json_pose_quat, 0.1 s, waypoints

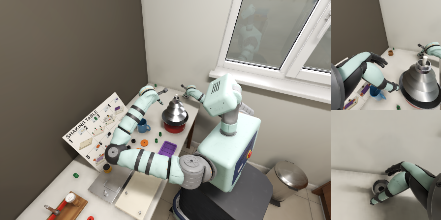R 597 -456 48, 56 -3 -83, -5 -100 0, 78, tips 13 -6 105, 18 85 105, 3 84 105. L 489 7 314, -13 -51 -85, -96 29 -2, 61, tips 13 -2 105, 18 -76 106, 4 -76 105. Base. Camera -19 501 898, 49 -54 -69, -73 -68 0
{"right": {"position": [0.597, -0.456, 0.048], "rotation": [0.006, 0.956, -0.024, 0.294], "gripper": 0.078, "thumb": [0.013, -0.006, 0.105], "index": [0.018, 0.085, 0.105], "middle": [0.003, 0.084, 0.105]}, "left": {"position": [0.489, 0.007, 0.314], "rotation": [0.213, 0.569, -0.775, 0.172], "gripper": 0.061, "thumb": [0.013, -0.002, 0.105], "index": [0.018, -0.076, 0.106], "middle": [0.004, -0.076, 0.105]}, "base": [0.000, 0.000, 0.000]}

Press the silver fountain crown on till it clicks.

{"right": {"position": [0.598, -0.454, 0.049], "rotation": [0.004, 0.956, -0.019, 0.293], "middle": [0.003, 0.085, 0.105]}, "left": {"position": [0.488, 0.006, 0.314], "rotation": [0.212, 0.569, -0.776, 0.171], "gripper": 0.062, "index": [0.018, -0.076, 0.105], "middle": [0.004, -0.075, 0.105]}, "base": [0.000, 0.001, -0.001]}
